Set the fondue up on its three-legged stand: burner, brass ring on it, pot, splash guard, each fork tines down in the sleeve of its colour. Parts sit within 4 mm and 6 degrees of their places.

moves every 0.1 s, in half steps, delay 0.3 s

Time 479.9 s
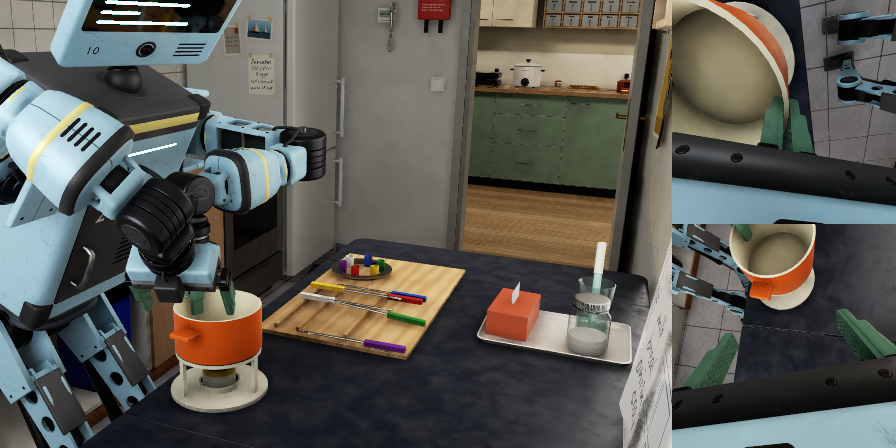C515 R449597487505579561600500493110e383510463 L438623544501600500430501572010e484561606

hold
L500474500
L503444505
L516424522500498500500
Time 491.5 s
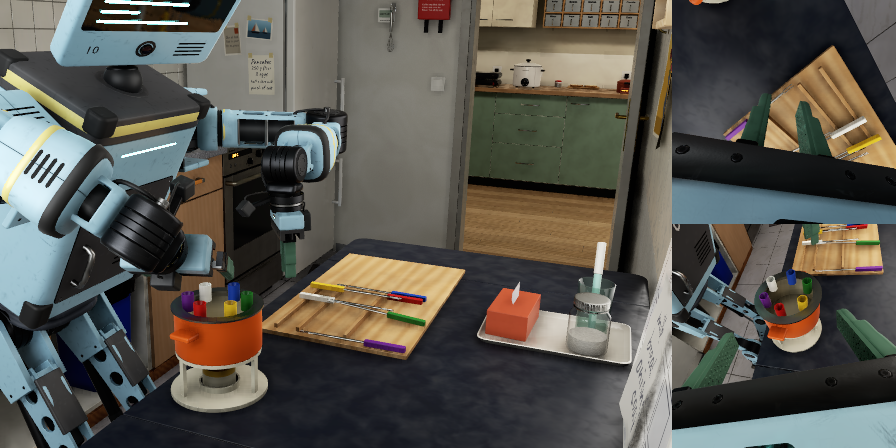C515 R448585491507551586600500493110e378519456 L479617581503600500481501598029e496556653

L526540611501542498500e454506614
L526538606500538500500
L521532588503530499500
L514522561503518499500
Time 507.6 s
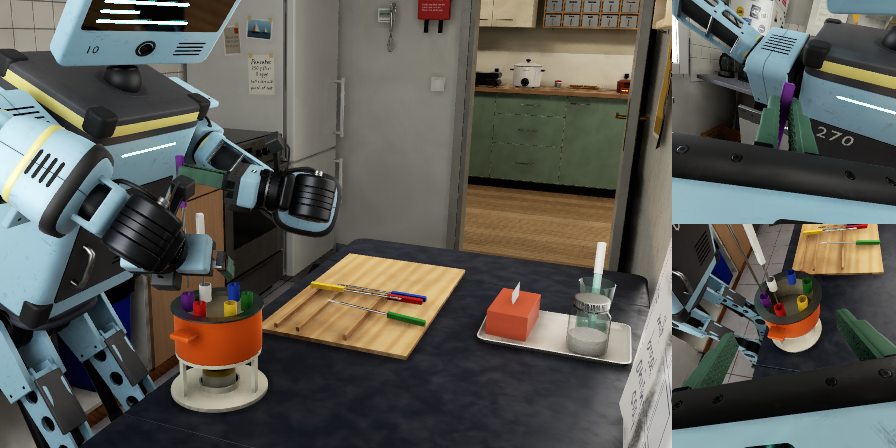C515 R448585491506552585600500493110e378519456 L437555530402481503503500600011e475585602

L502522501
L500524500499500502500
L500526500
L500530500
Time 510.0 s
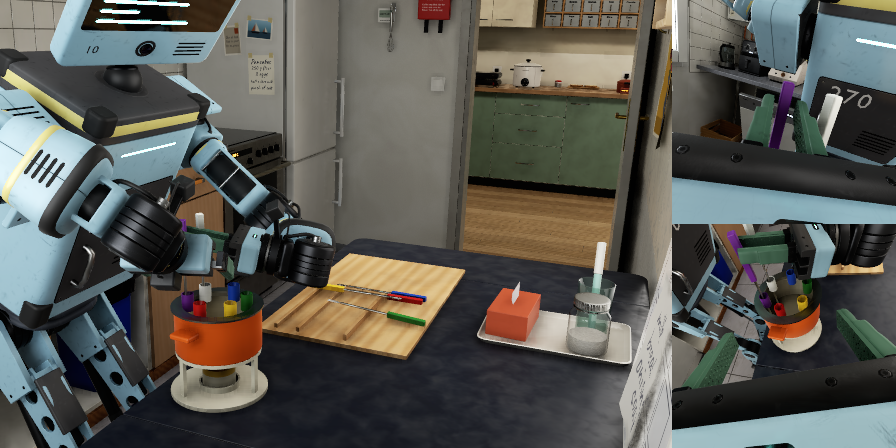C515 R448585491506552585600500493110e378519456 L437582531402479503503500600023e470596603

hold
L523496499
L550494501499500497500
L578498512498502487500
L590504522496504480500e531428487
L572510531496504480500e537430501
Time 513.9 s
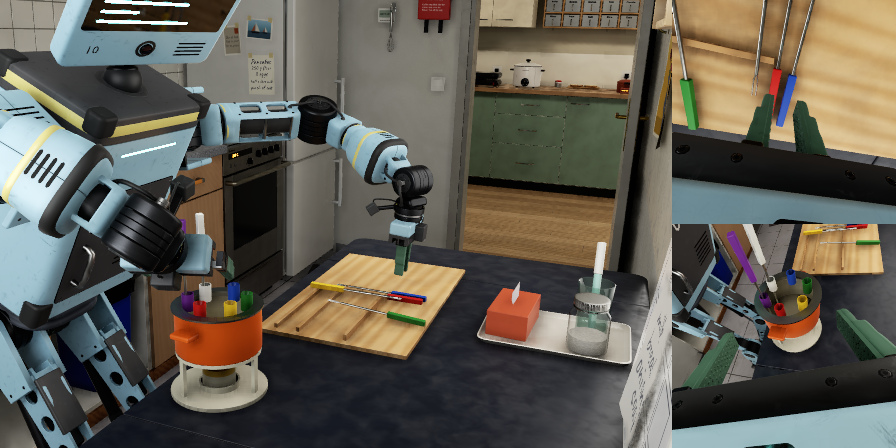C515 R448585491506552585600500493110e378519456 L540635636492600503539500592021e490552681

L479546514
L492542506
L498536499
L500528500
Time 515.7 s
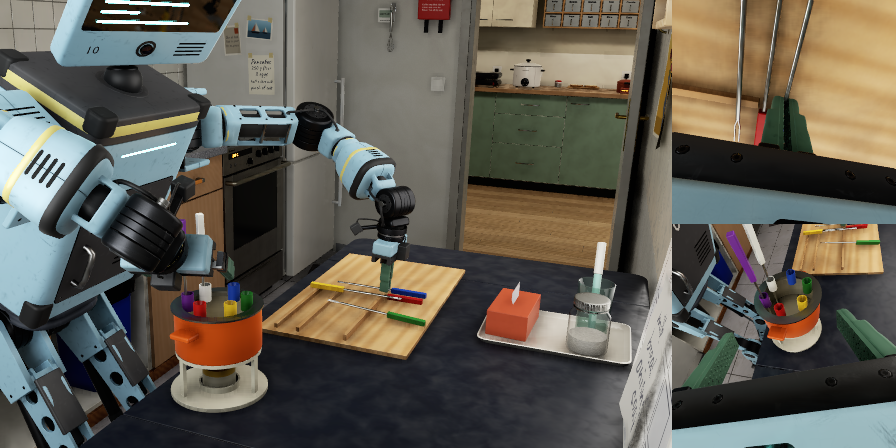C515 R448585491506552585600500493110e378519456 L532647642493600502541500591003e486557687

L459414416473520487500
L452424405469522484500e486478517
L447428402466524483500
L442430402464526482500
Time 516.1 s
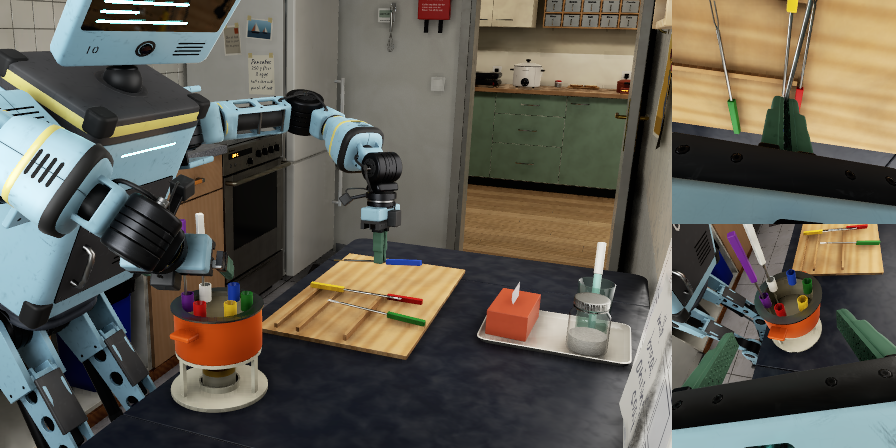C515 R448585492506552585600500493110e378519456 L526626630501599486551511585003e481550696

L439430406462528482500
L435426406458528481500
L432426410456530480500e490498512
L427426410457532478500e496494507
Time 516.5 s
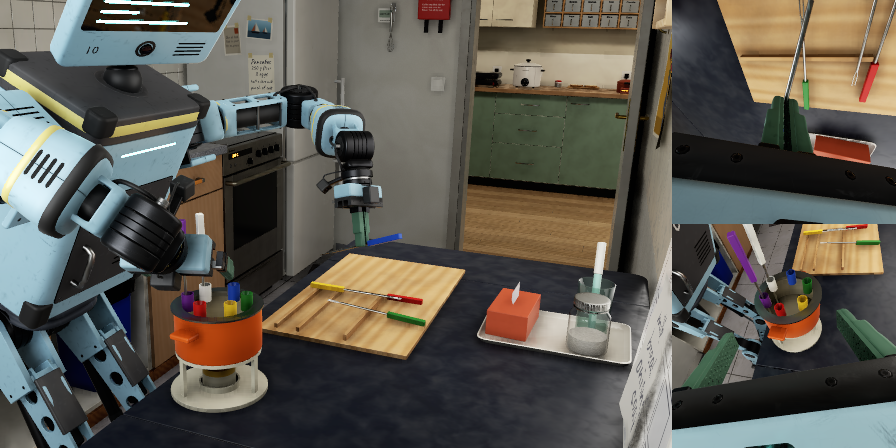C515 R448585491506552585600500493110e378519456 L515610609509592461568523569003e478547699

L424424414455532477500
L421426417452534479500
L419426418451534476500
L415438417450534474500
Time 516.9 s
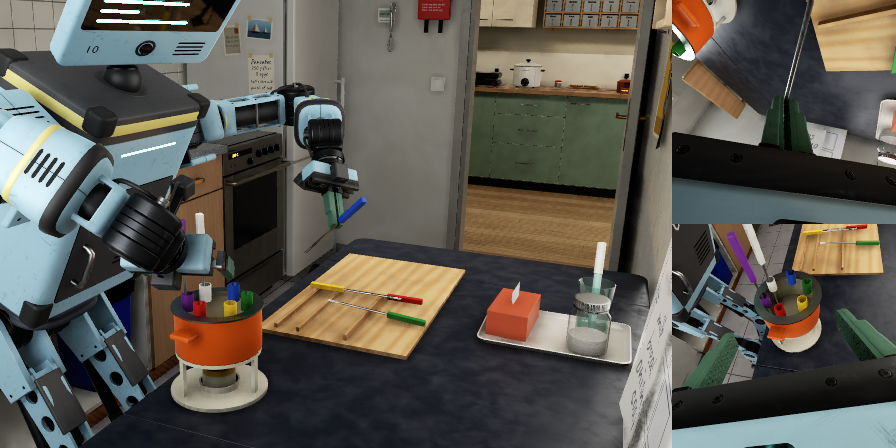C515 R448585491506552585600500493110e378519456 L499594589511572432586528543003e476546701

L409446415449536476500
L412462418455534477500
L417476422458530479500
L424488422461526484500
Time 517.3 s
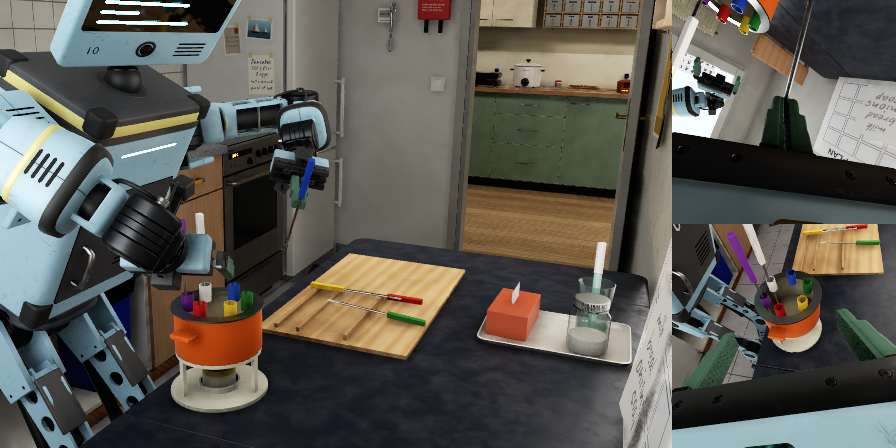C515 R448585492506552585600499493110e378519456 L481579570500541409597520510003e479549699

L428498417467522485500
L444504426478512489500
L466504448
L484504472498500499500
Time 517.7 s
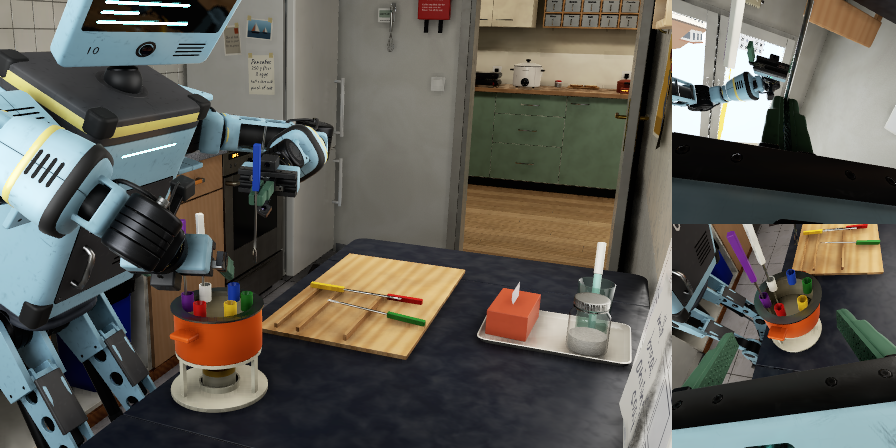C515 R448585492506552585600500493110e378519456 L463574552483513402598504483003e487566684

L495502490
hold
hold
L500504500
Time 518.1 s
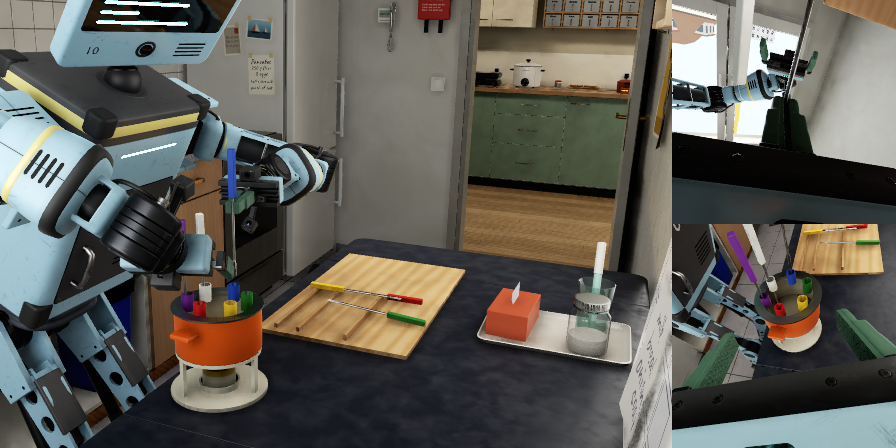C515 R448585491506552585600500493110e378519456 L456574542480507402598500480003e489581669

L500514500501500503500
L500524500
L499528502501500503500
L499526502
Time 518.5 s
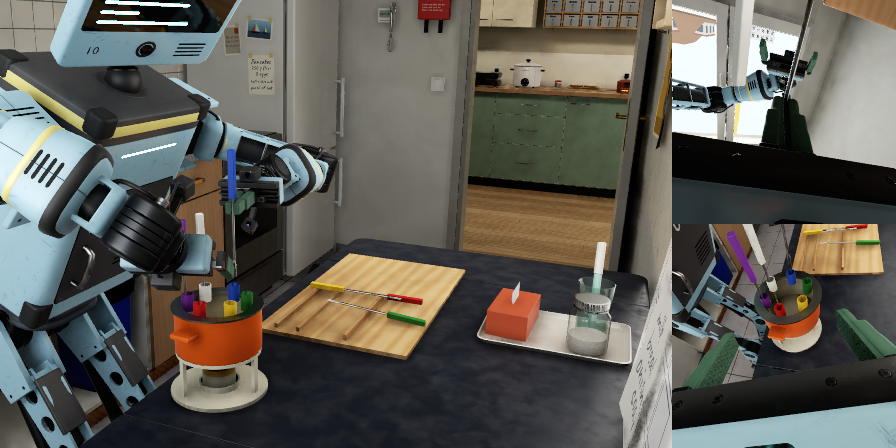C515 R448585491506552585600500493110e378519456 L456575542480507402598500480003e489581669

L500526500
L500530500
L500552500
L500572500
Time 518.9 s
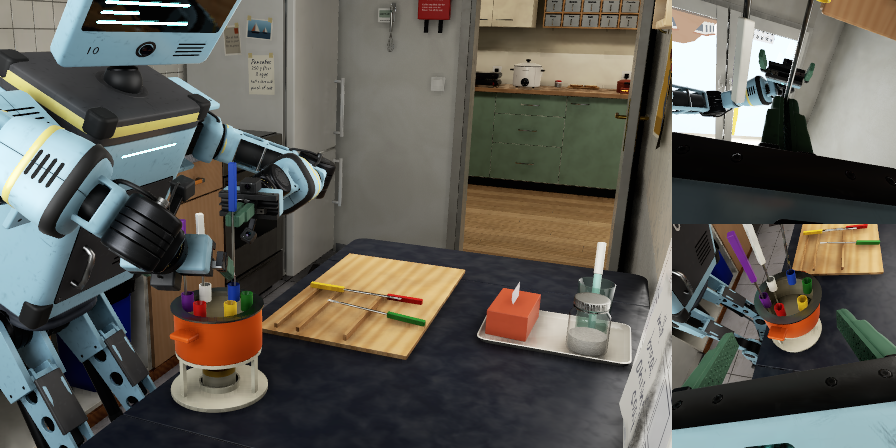C515 R448585491506552585600500493110e378519456 L456581542480507402598502480003e488584670

L500580500
L500574500
L500544500
L500514500
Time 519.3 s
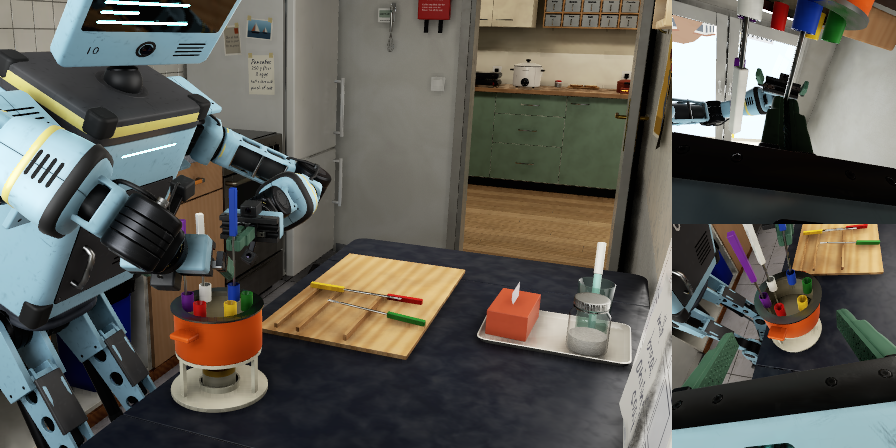C515 R448585491506552585600500493110e378519456 L456593542480507402598502480003e485591671

hold
hold
hold
L502502501
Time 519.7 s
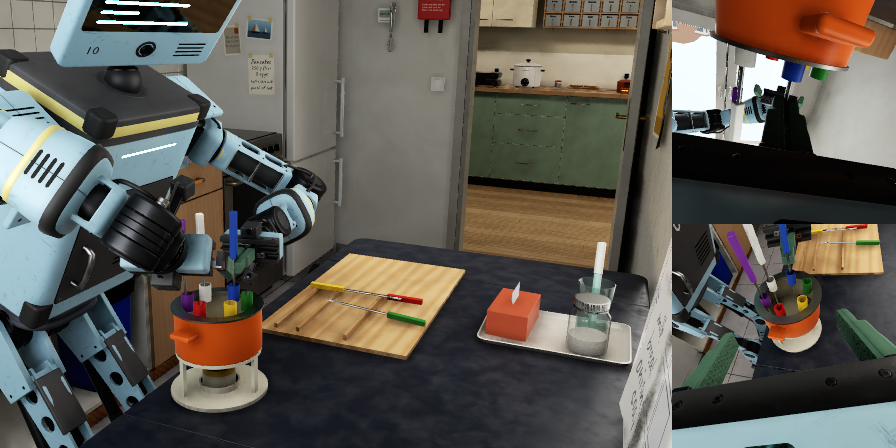C515 R448585491507552585600499493110e378519456 L456601542480507402598501480003e482596672

L502504501
L500506500
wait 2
L501502498500500500519
hold
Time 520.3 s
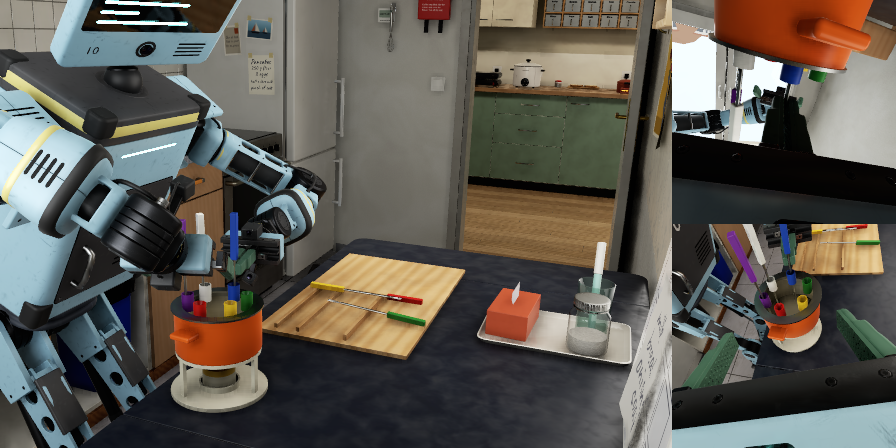C515 R448585491506552585600500493110e378519456 L456602542480507402598501480003e481596672

L500500500
hold
hold
hold
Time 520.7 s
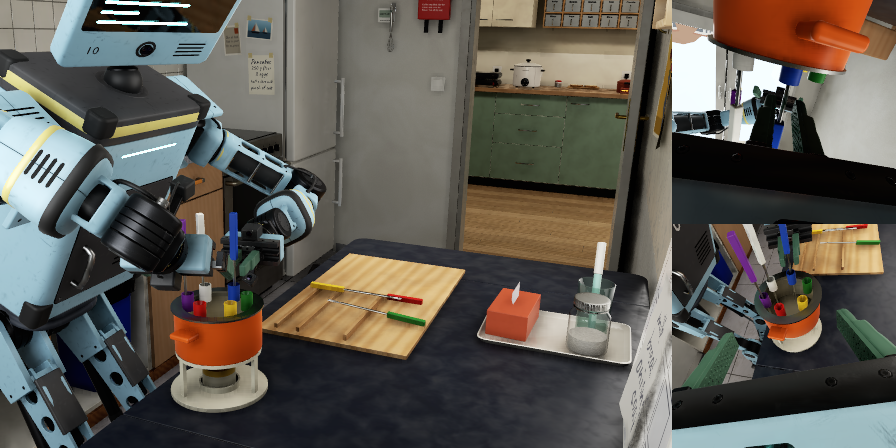C515 R448585491506552585600500493110e378519456 L456602542480507402598501480023e481596672

hold
hold
hold
hold
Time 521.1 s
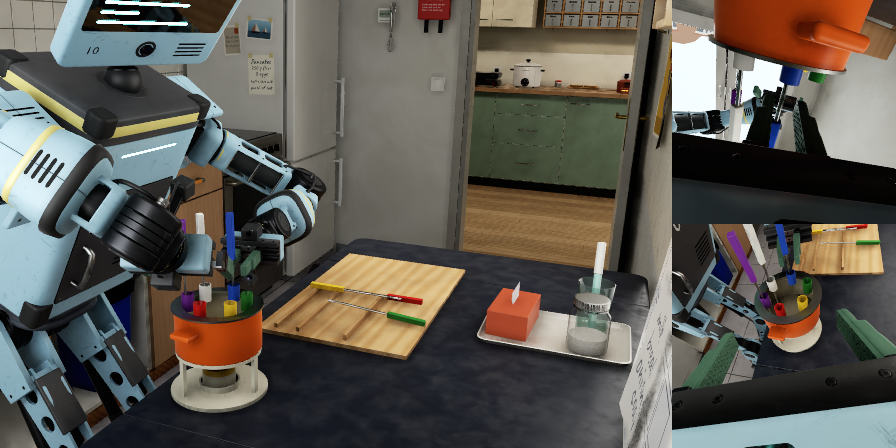C515 R448585491506552585600500493110e378519456 L456602542480507402598501480022e481596672

L505496525501500503500
L514494550504498508500
L526496571515488526500
L536502580528478544500
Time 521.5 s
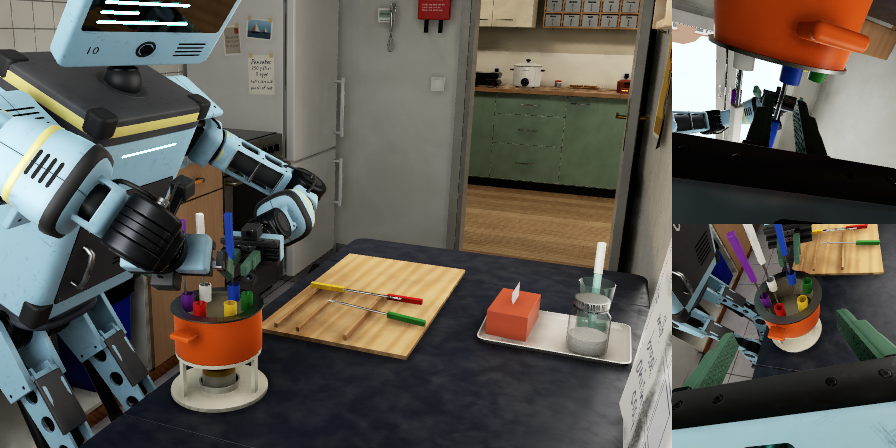C515 R448585491506552585600500493110e378519456 L456602542480507402598501480022e481596672

L544510574531474554500
L551516564533472556500
L555520553533472556500e495440542
L553522546533474556500e502440528
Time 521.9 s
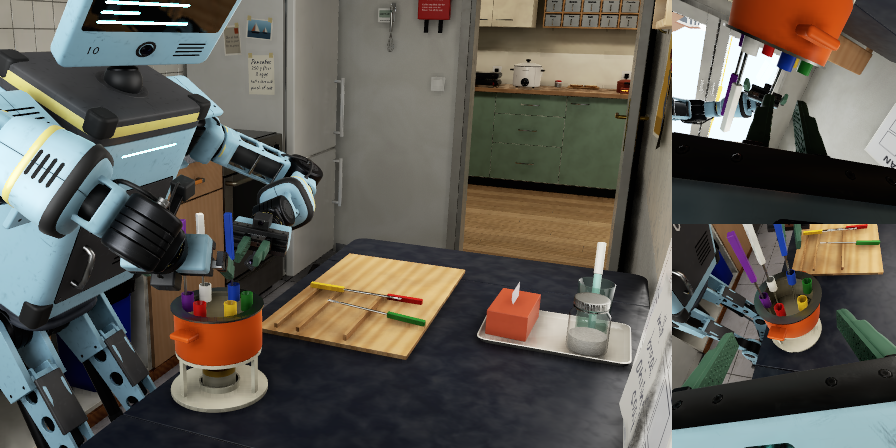C515 R448585492506552585600500493110e378519456 L461602557486515402597522490022e478589687

L551524543533472554500e502450521
L550526543531470554500
L550522541524462551500
L551520539521456546500
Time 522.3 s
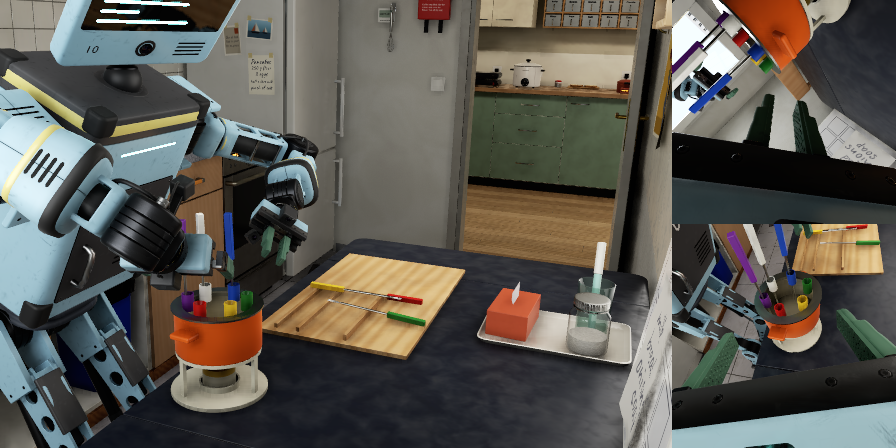C515 R448584491507552585600499493110e378519456 L473606569496535407578560519022e476577697

L551520539520452544500
L547520538520450544500
L546520540519448546500
L544518539519450546500e502488501
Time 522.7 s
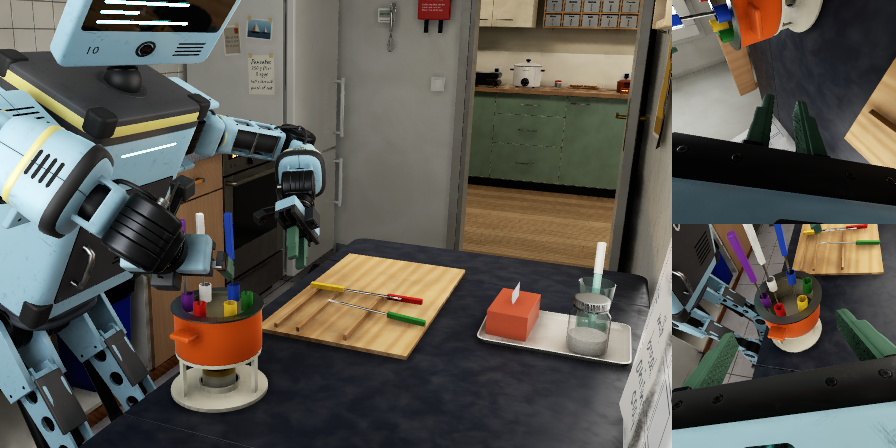C515 R448585491506552585600500493110e378519456 L484611579503553415540577550022e475572702

L543518538520450544500e508486496
L544518539518448543500
L543520536513444540500
L545516537509440532500
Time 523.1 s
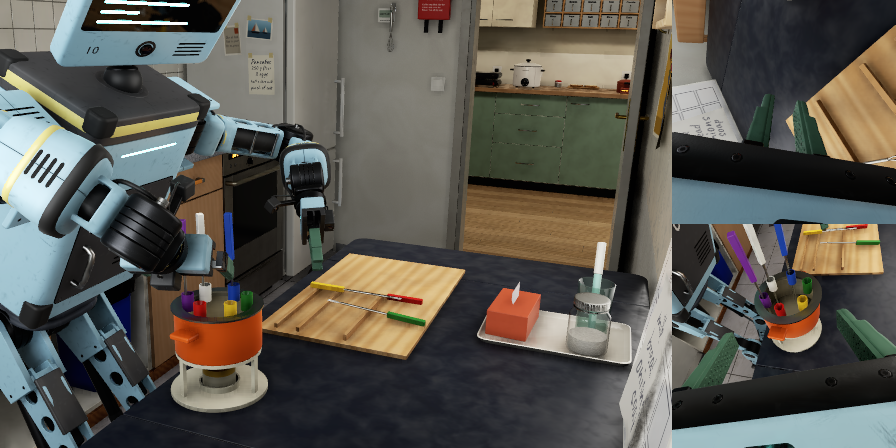C515 R448585491506552585600500493110e378519456 L494615587513568428490574567022e474571703

L543516536508438530500
L543516538506436529500
L543516538506436529500
L543518538508436530500
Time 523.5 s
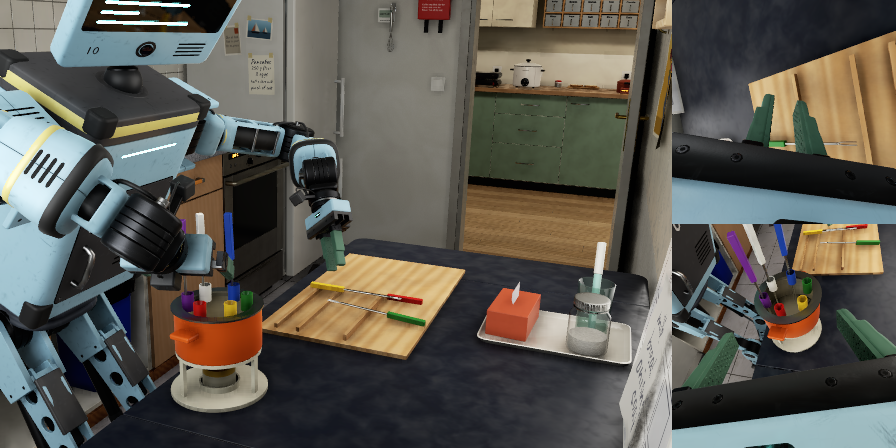C515 R448585491506552585600500493110e378519456 L503619596518579442443557559022e474570702

L543518538508436530500e510498488
L543518538506436529500e510496488
L544516541502434526500e507498492
L544516541500434521500
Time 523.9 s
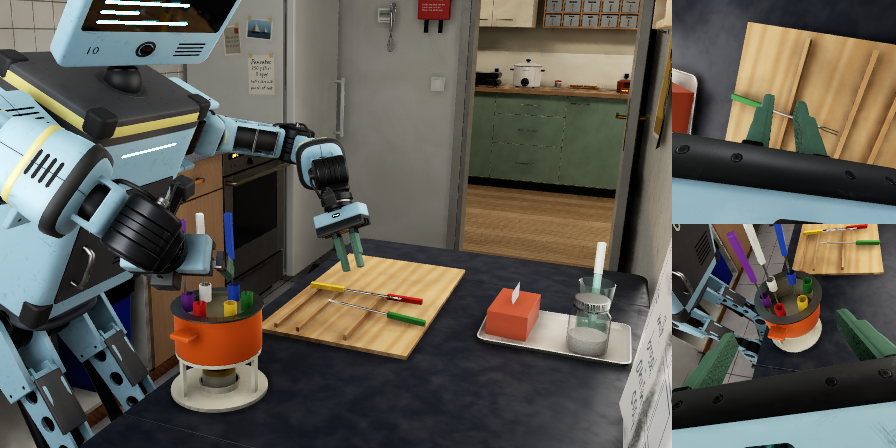C515 R448585491506552585600500493110e378519456 L513623604524587457411537525022e475571701

L544514539499434516500
L546516540499432516500
L548518542499432516500
L548520546499432516500
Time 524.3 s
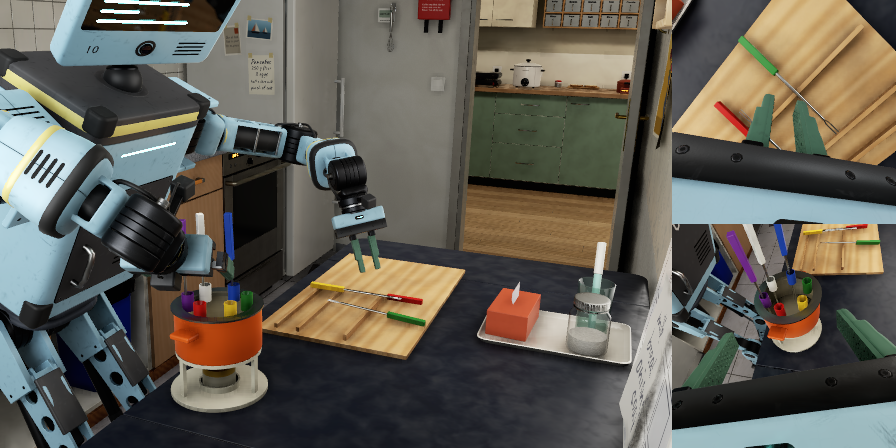C515 R448585491506552585600500493110e378519456 L522627613524593471404518478022e477571699

L552520548498432514500
L554520548498434514500
L549518545500442513500
L539516535499456510500e511498485
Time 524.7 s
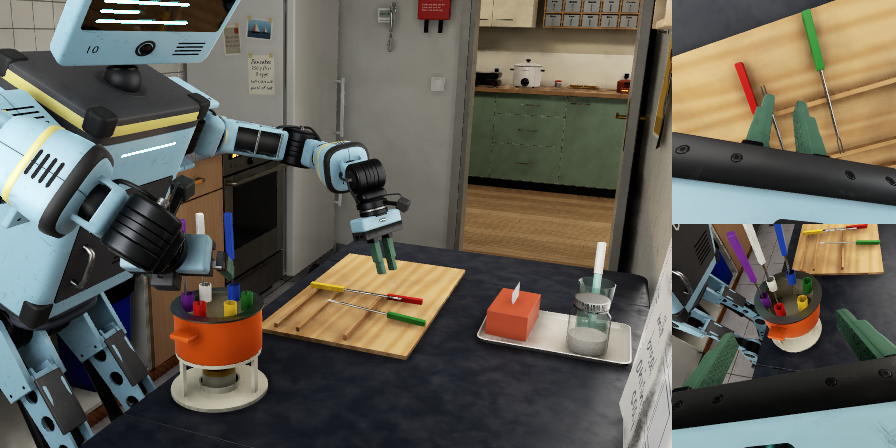C515 R448585491506552585600500493110e378519456 L533631623524596483426507433022e478573697

L523510520499476504500
L508502507
hold
hold
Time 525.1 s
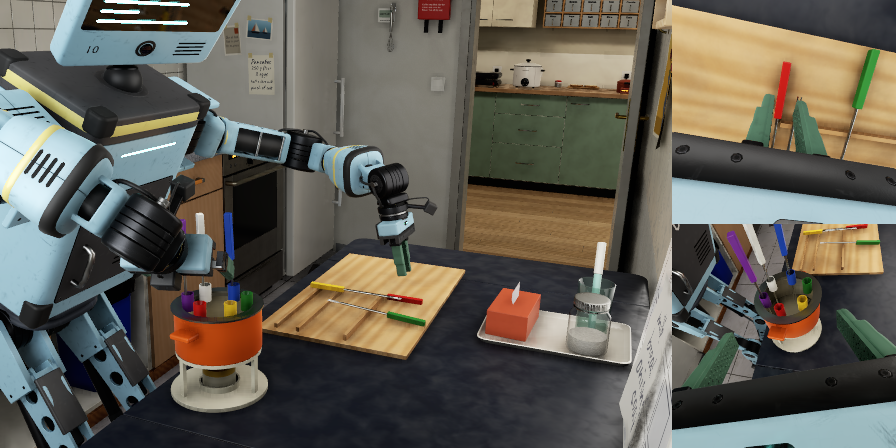C515 R448585491506552585600500493110e378519456 L543635632519598492461500408022e480574693

L506522487500504500497
L514544475
L511552478502504501500
L507550490
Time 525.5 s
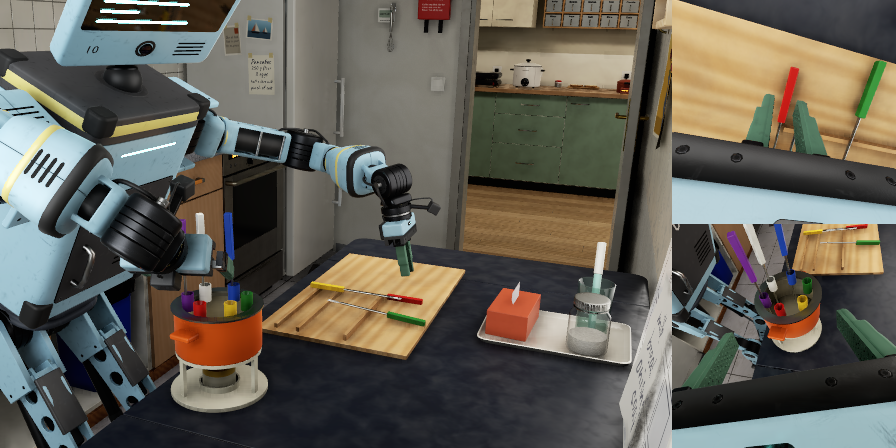C515 R448585491506552585600499493110e378519456 L544635633520598492464500407022e480574693

L503544497
L500536500
L500520500
hold
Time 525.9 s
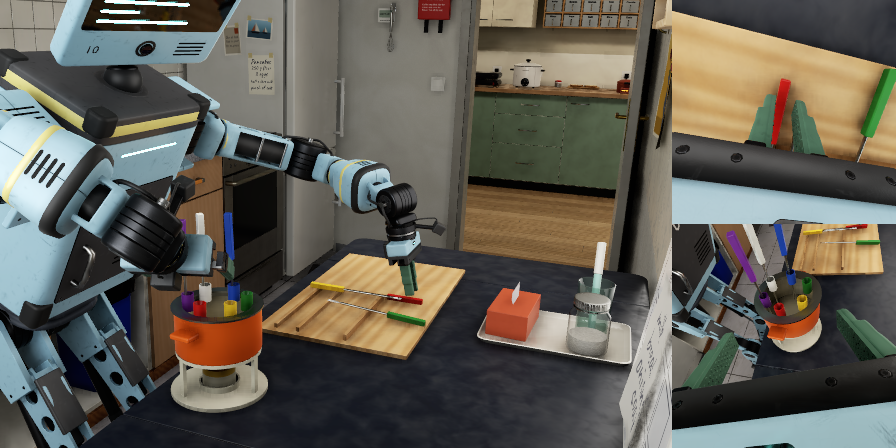C515 R448585491506552585600500493110e378519456 L547647629519598493462501408019e482578687

hold
hold
L500500500500500500487
hold
hold
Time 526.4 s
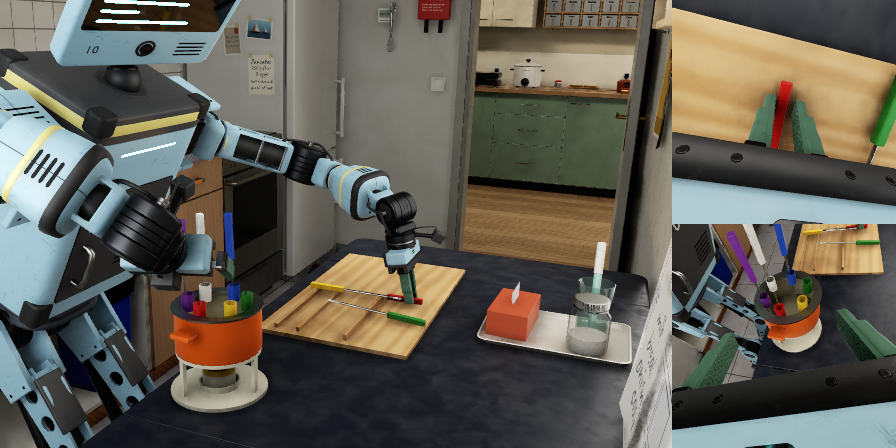C515 R448585491506552585600500493110e378519456 L546650629519598493462501408019e482580687

hold
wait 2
L497474495496504501500
L494446486493508502500
L486422464487514502500
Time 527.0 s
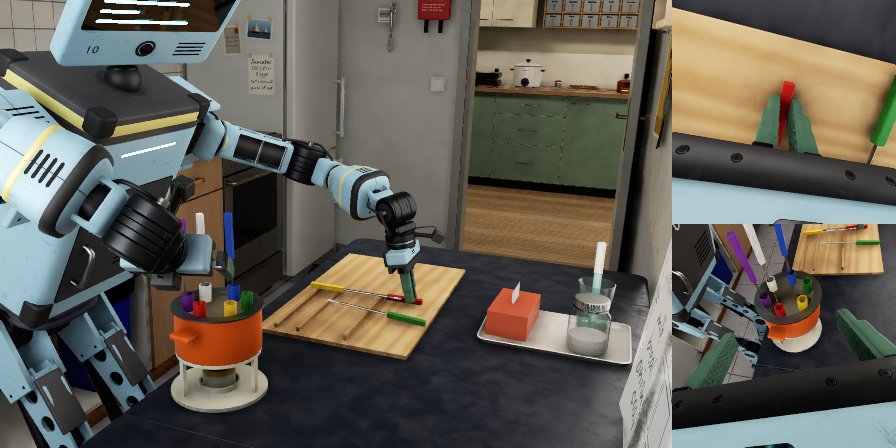C515 R448585491506552585600500493110e378519456 L547650629519598493462501408011e482580687

L475412440478520504500
L465416418475524505500
L459430401474526504500
L452442391472528504500
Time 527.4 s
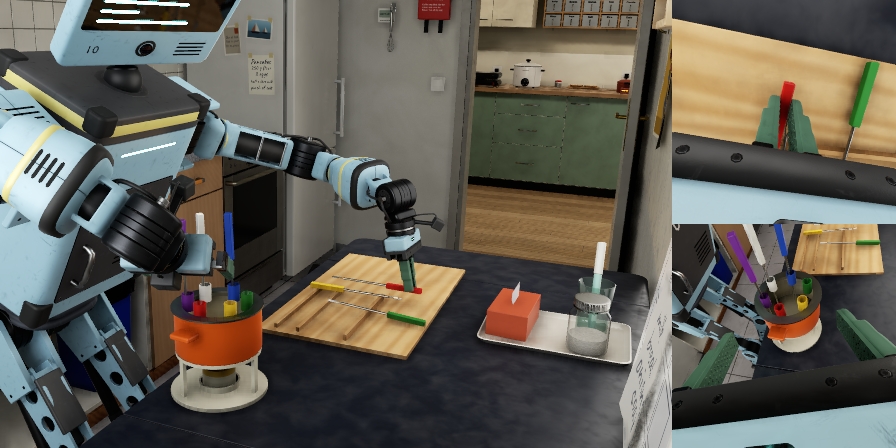C515 R448585492506552585600500493110e378519456 L545640625518597486456495410011e482577689

L449448388470530503500e515502473
L446450391469530505500e514504469
L443446394469532505500e513508466
L440442396467534504500
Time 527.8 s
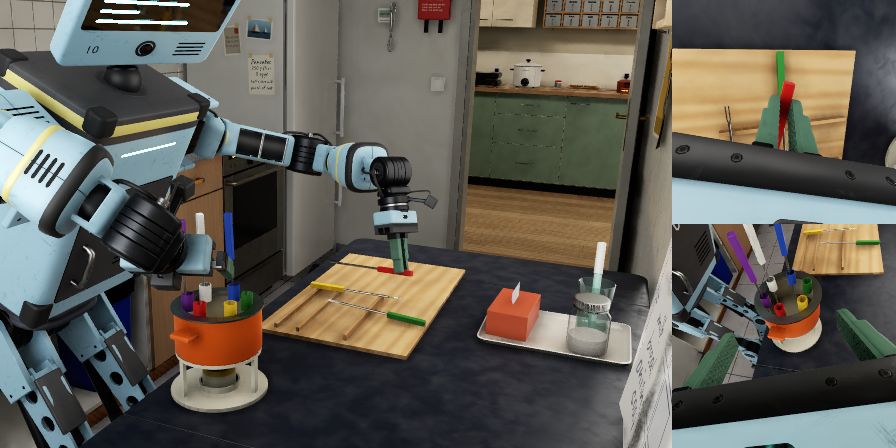C515 R448585491506552585600500493110e378519456 L536624604510593464440477423011e484576686

L437442399465534506500
L434436404463534505500
L430432407463536505500
L429430413462538507500
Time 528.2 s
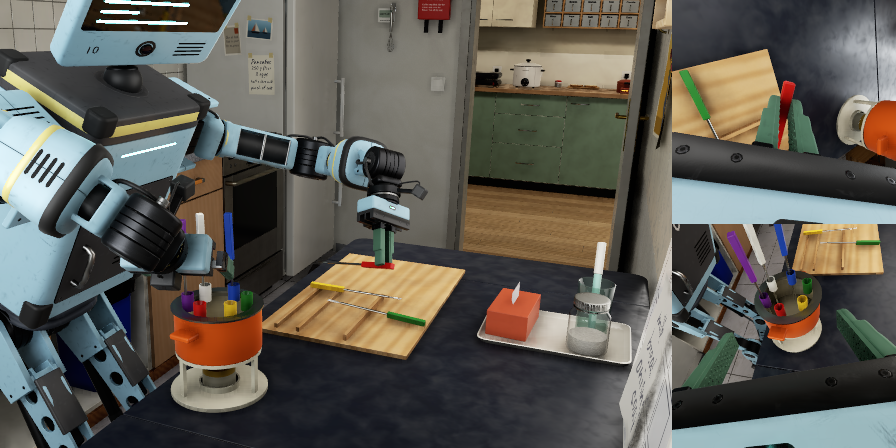C515 R448585491506552585600500493110e378519456 L524612581496581442425459448011e487577678

L427428419460540506500
L423424424456542505500
L422418428456544507500
L420416433453546509500
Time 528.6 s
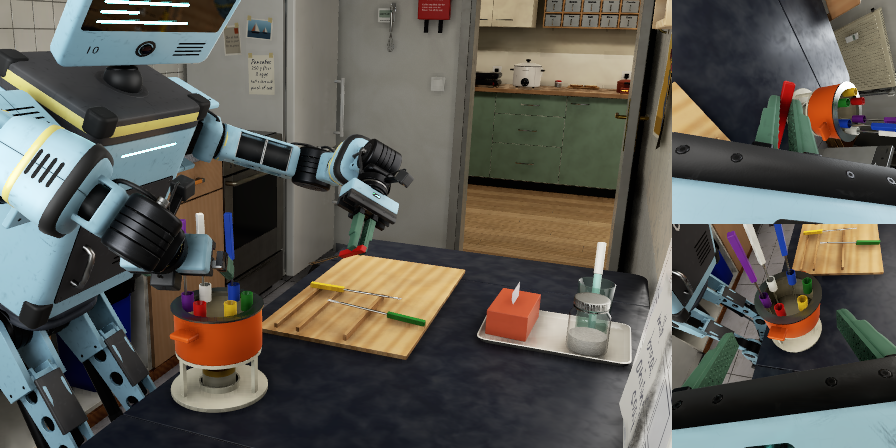C515 R448585491506552585600500493110e378519456 L509597560474562426418446484011e489582668

L421416438451548508500
L424420447450548507500
L425422452450550507500
L423432457450550507500
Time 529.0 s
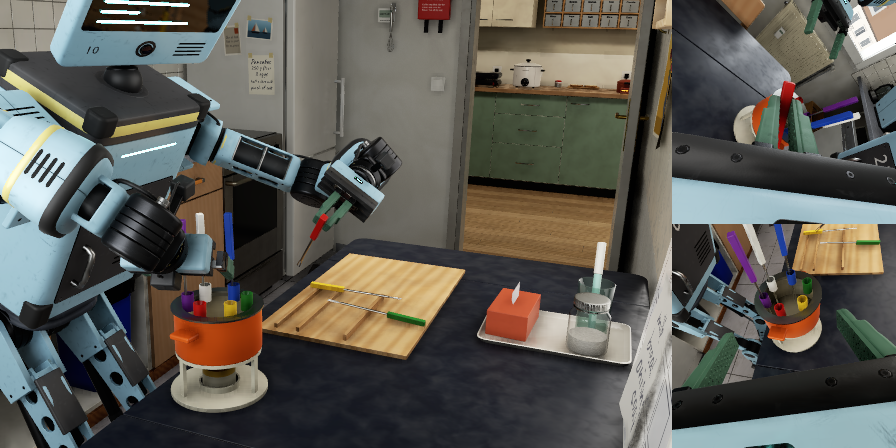C515 R448585492506552585600500493110e378519456 L492579544446533423423444530011e490587651

L420440462450550507500
L412454466450548505500
L404468466452548506500
L401486467458542506500
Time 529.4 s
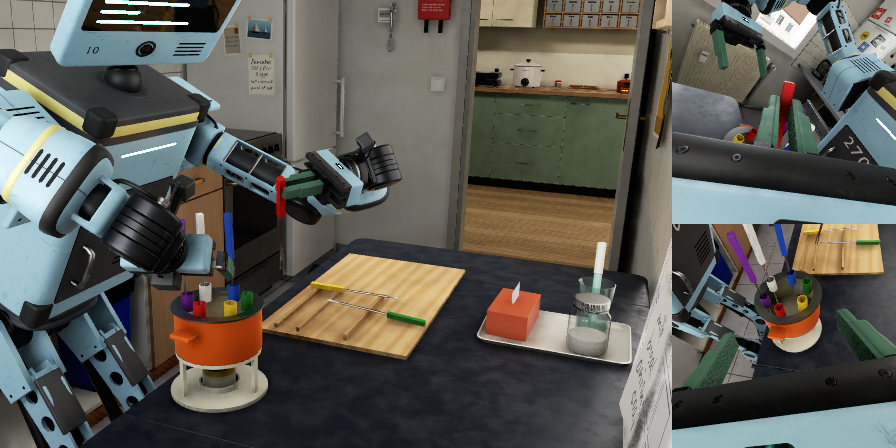C515 R448585491506552585600500493110e378519456 L475562533418503442446462575011e486589627

L404500466467532504500e450488424
L430506470482518503500e470488455
L459504477e486492479
L483504486e496498492
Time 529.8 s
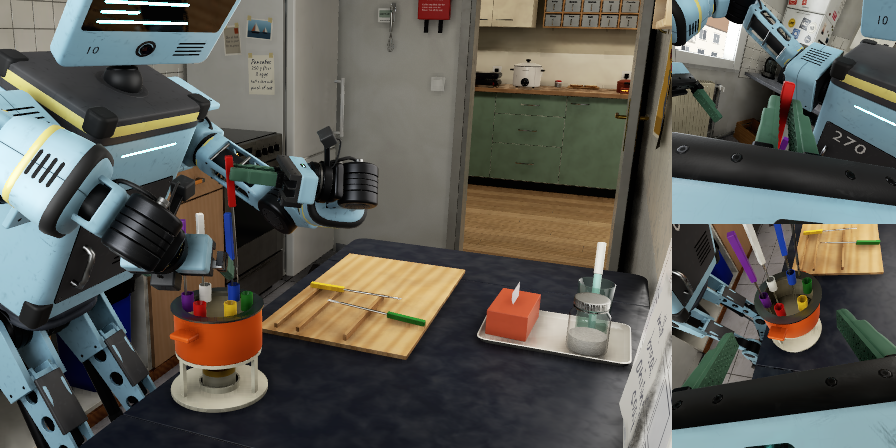C515 R448585491506552585600500493110e378519456 L455554525404483477478492597011e475587604

hold
hold
hold
L501508503
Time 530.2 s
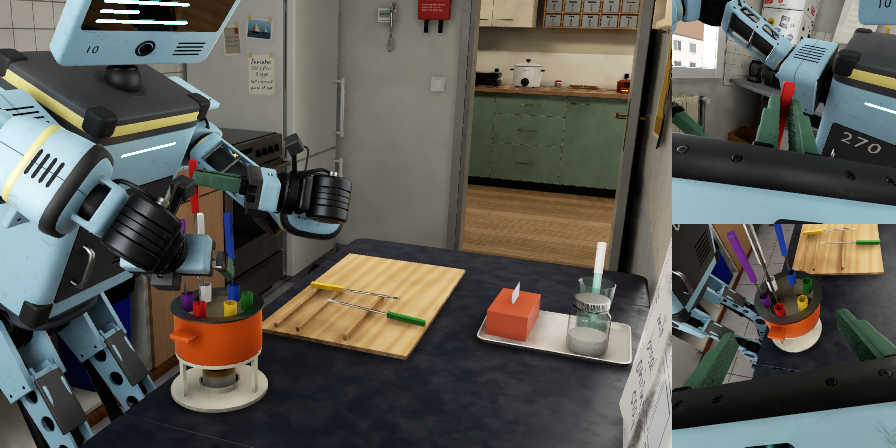C515 R448585491506552585600500493110e378519456 L444555520403481486486500599011e471586597

L501518503499500502500
L502524501
L500524500
L498526499
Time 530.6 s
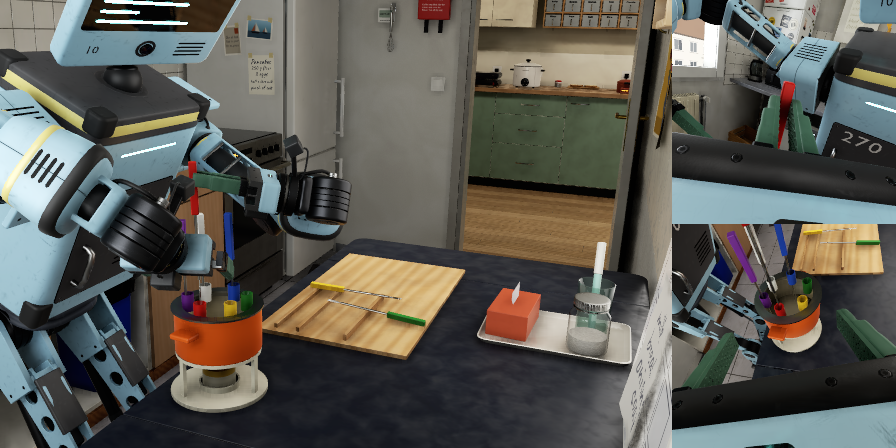C515 R448585491506552585600500493110e378519456 L444557520403481486486499599011e471586597

L500530500
L502550501
L500572500e494518506
L500580500e496514505
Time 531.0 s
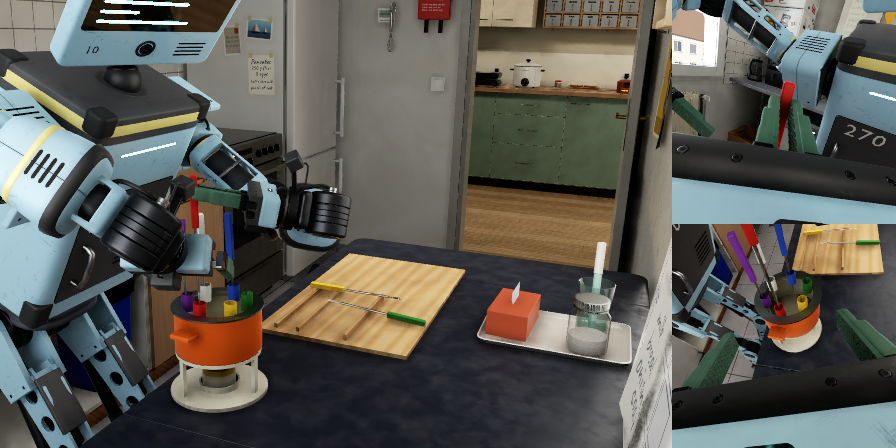C515 R448585491506552585600500493110e378519456 L444562520403480486486499599011e470589598

L500574500e493512502
L500544500e494508498
L500514500e499502497
hold
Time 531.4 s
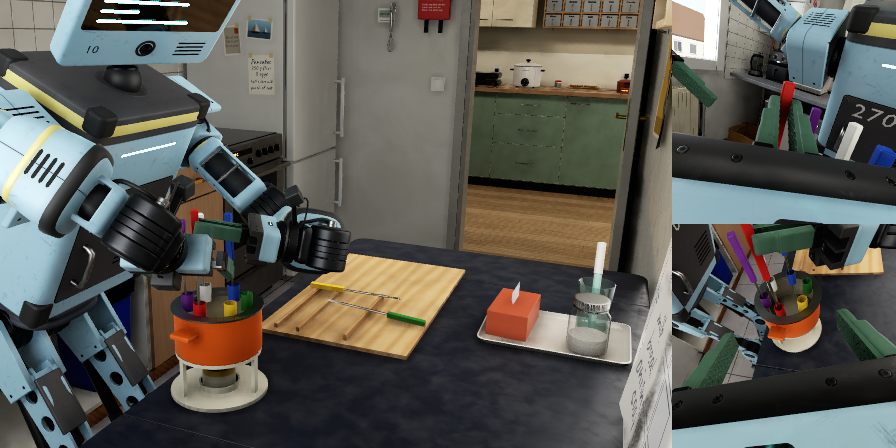C515 R448585491506552585600500493110e378519456 L444577520403480486486499599011e468592599

hold
L498502499
L498504499
L498506499
L500506500
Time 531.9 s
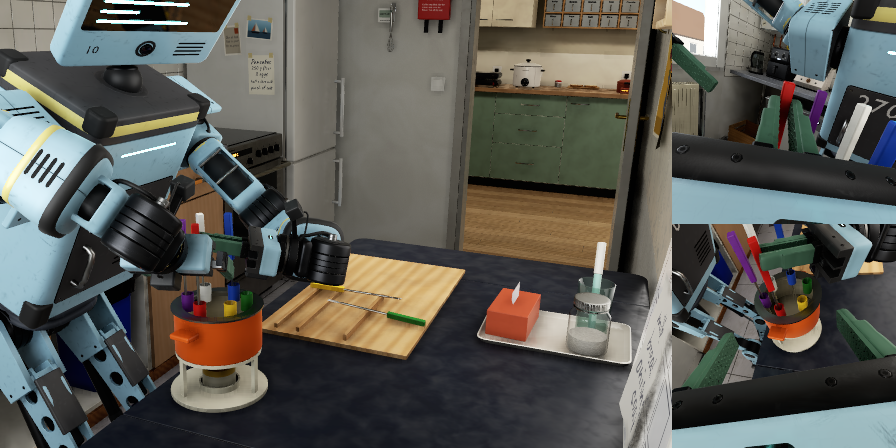C515 R448585491506552585600500493110e378519456 L444581520403480486486499599011e468593599

hold
hold
L500500500500500500512
hold
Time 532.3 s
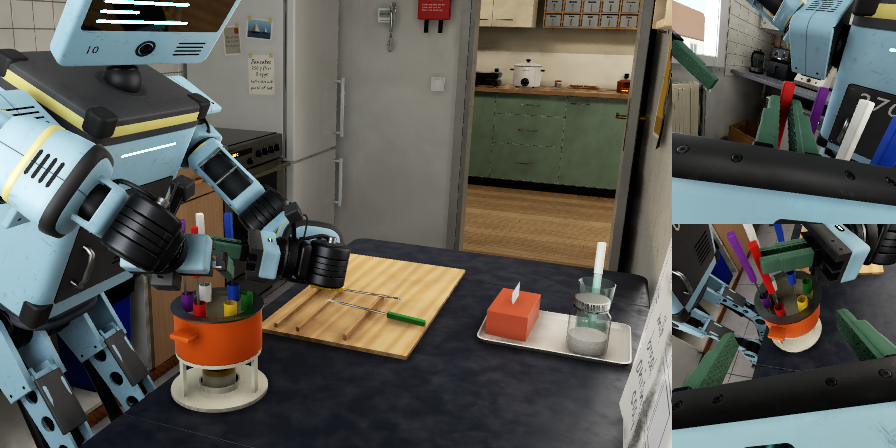C515 R448585491506552585600500493110e378519456 L444582520403480486486499599011e467594599

hold
hold
hold
hold
L524496503
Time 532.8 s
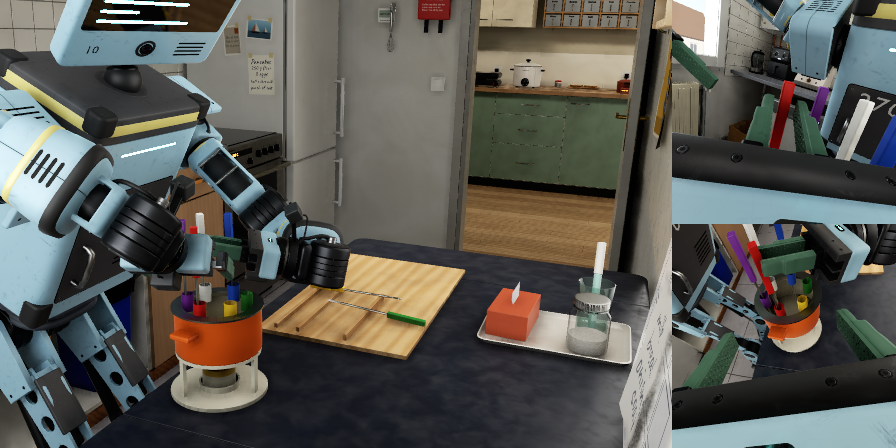C515 R448585491506552585600500493110e378519456 L444582520403480486486499599023e467594599

L551494512499502496500
L576498532498504487500
L586506554497506476500
L571520581497508470500
L548532601496508465500
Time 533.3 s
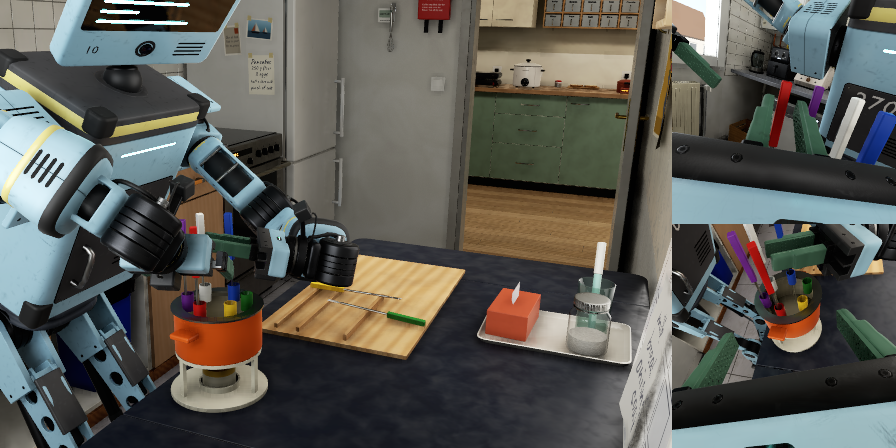C515 R448585491506552585600500493110e378519456 L449582521403481487486500599023e469590598

L536540612495510463500e562508609
L533542617494512458500e564484618
L531544616495512456500e557466618
L531544616493512456500e549454618
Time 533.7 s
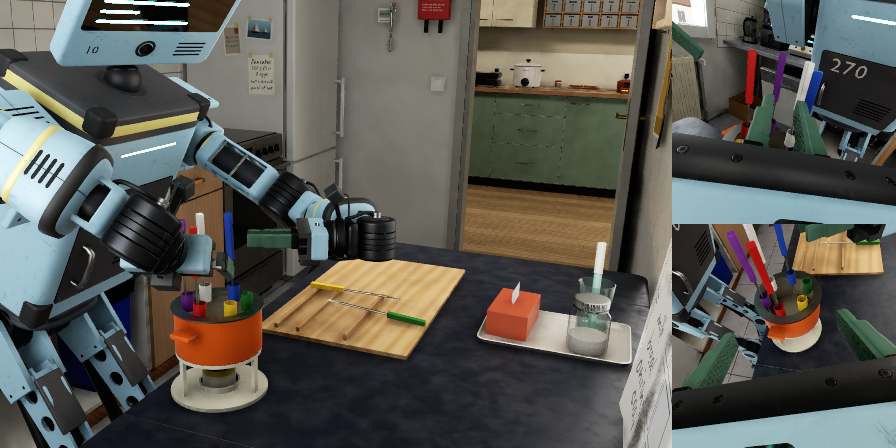C515 R448585491507551585600500493110e378519456 L464586538400502492492505600023e479586608

L533544615493512454500e537450616
L536546618494512452500e525448615
L537544616494512452500e511456612
L539544617494512452500e499470611
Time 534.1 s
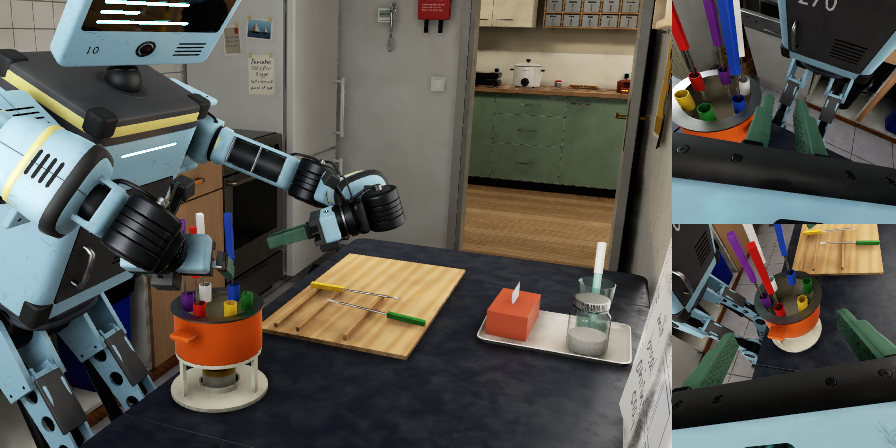C515 R448585491507551585600500493110e378519456 L471595563406534499503510599023e491580634

L539544617494512452500e491476610
L540540615496512453500
L540538615495512455500
L540538615495512455500
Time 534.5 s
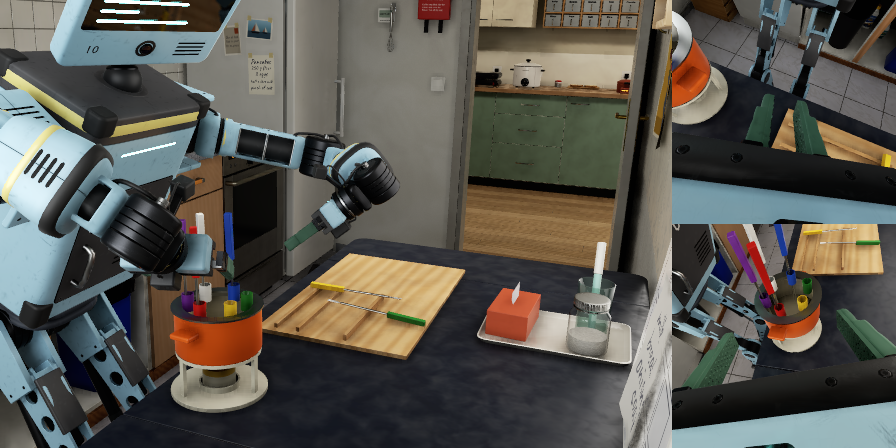C515 R448585491506551585600500493110e378519456 L479606590424565504515511598023e494571660

L538538612496510459500
L540538613495510461500
L536550601496510465500
L529562582497508470500
